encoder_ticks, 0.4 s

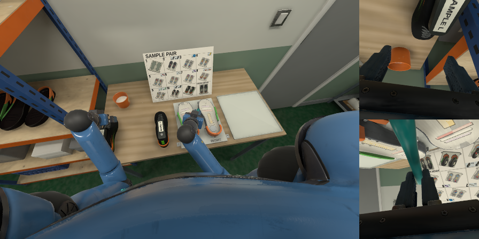R joints -34 -11 134 -51 -90 46, 451 -173 117, 72 -45 -53, 49 87 -6, 15. L joints 13 5 139 0 -112 -14, 473 309 144, 51 12 -85, -3 99 13, 94. Torso joints 643. Base. Head -10 60. Camera 96 -12 702, 49 -9 -87, -18 -98 0
1659,1922,3573,1469,1025,2569,15,2200,2107,3627,2048,770,1890,94,643,0,0,2048,1932,2732

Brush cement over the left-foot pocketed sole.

1658,1916,3574,1474,1044,2558,0,2200,2107,3627,2048,770,1890,94,643,0,0,2048,1931,2731
